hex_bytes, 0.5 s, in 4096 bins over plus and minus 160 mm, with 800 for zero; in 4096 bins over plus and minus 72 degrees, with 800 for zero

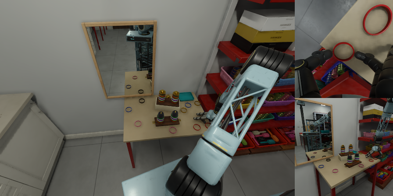R 528 940 610, -2 100 0, -74 -1 67, 57, tips 0 -41 166, 30 122 159, 0 39 168, -30 125 157. Base. Camera 956, 0 71 71, 100 0 0

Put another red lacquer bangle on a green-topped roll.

7FC7FC832800800800A5480082C7C48007F180F8007E37C4800800800800800800
